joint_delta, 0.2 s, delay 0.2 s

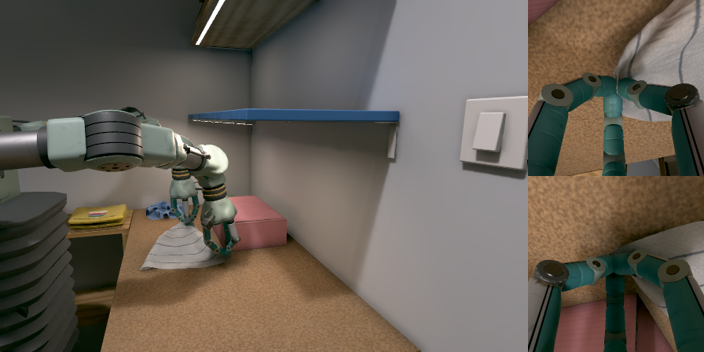R joints 98 6 -112 66 -104 78 89, 625 -10 41, 17 4 -98, -60 80 -7, 0, tips 0 -8 144, 6 0 141, -9 4 143. L joints 104 39 -116 100 -114 88 -52, 526 239 51, 7 9 -99, 8 -99 -8, 0, tips 0 10 144, 8 -2 144, -2 -4 142. Torso joints 264. Base. Camera 529 -835 385, 23 96 -17, 97 -23 1

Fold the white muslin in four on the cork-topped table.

R484486495429482462440509t500516491i481492486m523488484 L488464508440500489487512t500483489i477511483m516512485 B500500500
